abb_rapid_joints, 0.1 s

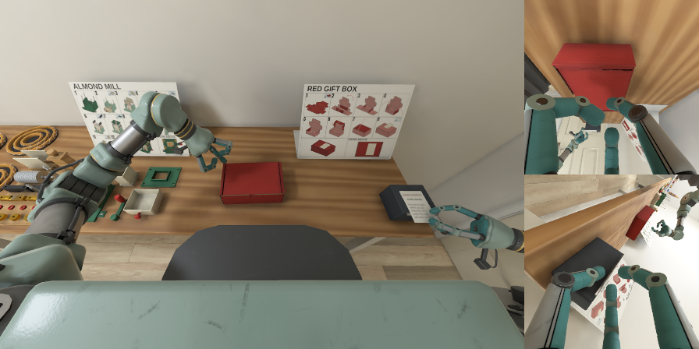R joints 27 84 -89 56 -17 105 4, 296 -546 81, 49 82 -31, 16 27 95, 24, tips 0 -20 146, 17 10 147, -18 10 146. L joints 53 40 -47 105 -130 106 52, 487 134 141, 2 -50 -87, 84 48 -25, 9, tips 0 0 146, 16 -9 108, -17 -9 108. Torso joints 412. Base. Head 0 55. Camera 97 -2 615, 57 0 -82, 0 -100 0
T_ROB_R: MoveAbsJ [27.2,84.5,-89.0,55.7,-16.9,105.5,3.6], vmax, fine, tool0;
T_ROB_R: g_MoveTo 23.7;
T_ROB_R: Set_thumb [0.0,-19.8,146.3];
T_ROB_R: Set_index [16.8,9.9,146.7];
T_ROB_R: Set_middle [-17.8,9.8,146.1];
T_ROB_L: MoveAbsJ [53.0,40.1,-47.1,105.0,-129.9,105.8,51.9], vmax, fine, tool0;
T_ROB_L: g_MoveTo 9.4;
T_ROB_L: Set_thumb [0.0,-0.4,146.5];
T_ROB_L: Set_index [16.0,-9.4,108.4];
T_ROB_L: Set_middle [-16.6,-9.4,108.1];
Set_torso [411.5];
Set_base [0.0,0.0,0.0];
Set_head [-0.1,55.1];

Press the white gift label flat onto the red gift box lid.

T_ROB_R: g_MoveTo 15.8;
T_ROB_R: Set_thumb [0.0,-15.7,146.8];
T_ROB_R: Set_index [12.8,6.8,146.7];
T_ROB_R: Set_middle [-14.9,8.5,146.1];
T_ROB_L: Set_thumb [0.0,-0.1,146.4];
T_ROB_L: Set_index [16.2,-9.6,108.8];
T_ROB_L: Set_middle [-16.4,-9.0,108.3];
